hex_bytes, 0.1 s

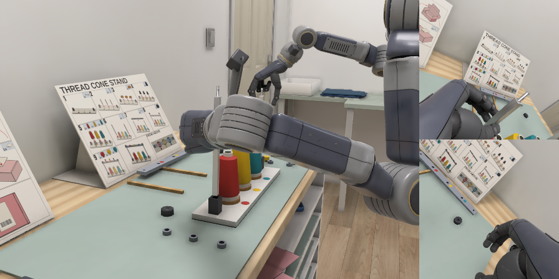R 184 202 1292, 0 100 0, -97 0 23, 41, tips 15 19 125, 24 75 125, 6 75 125, -10 40 66, -21 39 60. L 11 171 753, 33 32 89, 94 -4 -33, 6, tips 16 -35 125, 24 -55 126, 6 -56 125, -10 -42 56, -22 -42 51. Base. Camera 372, 0 25 97, 100 0 0

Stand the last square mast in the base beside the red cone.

8008008008008008009328008008008008008008008008008008008008008008007EE800806800800800FFF800800800800800800800800800800800800800800800800800800
